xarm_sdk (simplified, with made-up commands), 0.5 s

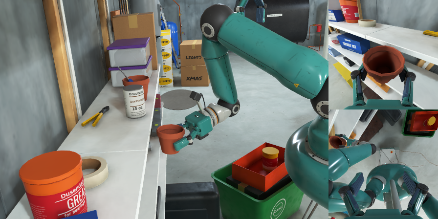R 364 73 1162, 0 0 -100, 0 -100 0, 96. L 435 373 866, 19 95 -23, 98 -19 1, 70. Camera -175 921 1257, 71 -62 -34, -68 -73 -7
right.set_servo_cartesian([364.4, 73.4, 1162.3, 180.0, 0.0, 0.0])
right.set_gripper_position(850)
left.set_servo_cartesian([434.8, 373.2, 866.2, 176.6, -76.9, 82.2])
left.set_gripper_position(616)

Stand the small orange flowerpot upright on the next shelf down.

right.set_servo_cartesian([364.2, 73.4, 1162.3, 180.0, 0.0, 0.0])
left.set_servo_cartesian([487.8, 329.0, 767.9, 179.8, -74.5, 71.0])
left.set_gripper_position(531)
